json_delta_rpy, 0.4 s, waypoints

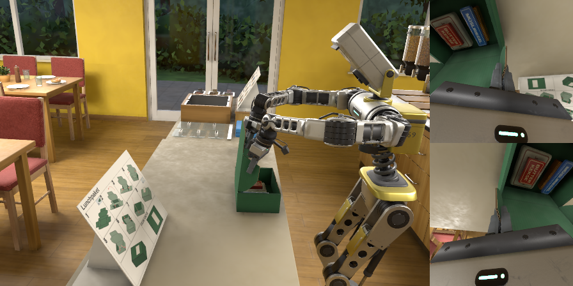R 540 -98 189, 30 14 -95, -51 86 -3, 2. L 519 170 190, 32 -10 -94, 38 92 3, 2. Base. Camera 551 1459 762, 8 -94 -34, -100 -9 3

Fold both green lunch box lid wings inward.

{"right": {"position": {"x": -12.9, "y": 15.8, "z": -4.6}, "rotation": {"roll": 3.9, "pitch": -2.7, "yaw": -25.0}, "grip": 0.00}, "left": {"position": {"x": -9.7, "y": -17.5, "z": -3.7}, "rotation": {"roll": -3.3, "pitch": -3.5, "yaw": 25.4}, "grip": 0.00}, "base": {"forward": 0.1, "left": 0.0, "turn_left": 0.0}}
